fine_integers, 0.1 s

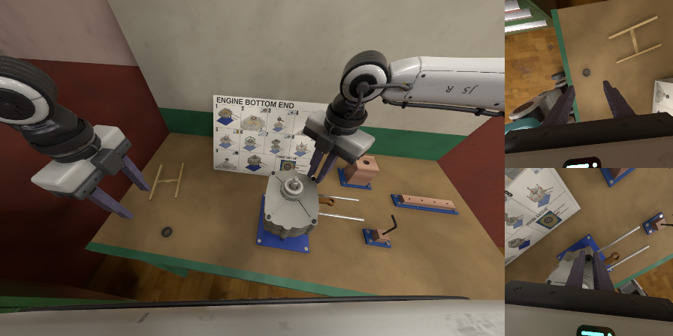R 422 -185 176, 0 0 -100, -80 -60 0, 16. L 345 270 196, 0 0 -100, 98 -17 0, 62. Base. Camera 146 -2 550, 63 -1 -77, -2 -100 0
42190,-18460,17599,28081,-13995,11,1650,34530,27045,19584,-24064,-20183,35,6176,0,0,0

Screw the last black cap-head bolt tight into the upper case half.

42404,-18162,17600,30685,-6377,-95,1650,34535,27068,19584,-24064,-20183,38,6176,8,-11,-3
